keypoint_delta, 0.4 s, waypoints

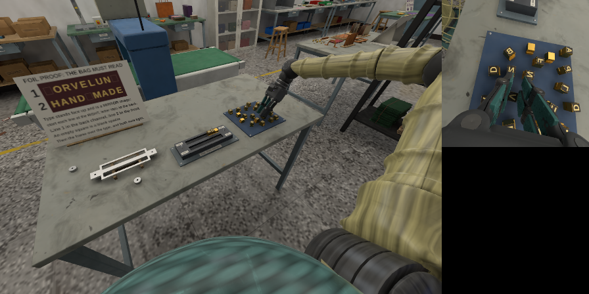R 219 493 737, -46 87 -20, -41 0 91, 19. Base. Camera 541, 0 72 70, 100 0 0

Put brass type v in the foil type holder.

R493469496492499517507499482 B500500500
